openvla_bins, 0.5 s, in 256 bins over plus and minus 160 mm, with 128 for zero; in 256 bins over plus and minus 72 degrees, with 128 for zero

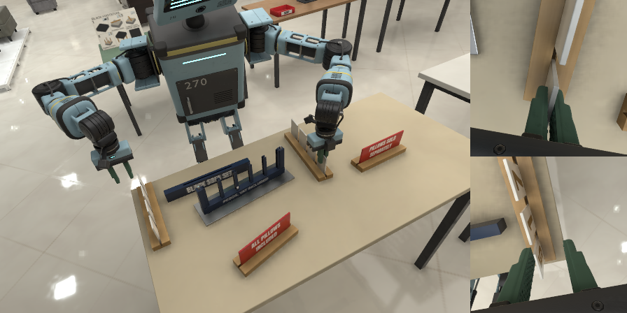R -369 67 934, 10 74 66, -90 35 -25, 34. L 320 10 1034, 12 73 67, 95 -28 14, 5. Base. Camera 811, -12 -73 -67

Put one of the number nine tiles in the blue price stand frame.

134 123 192 128 128 128 79 128 128 128 128 128 128 0 128 128 128
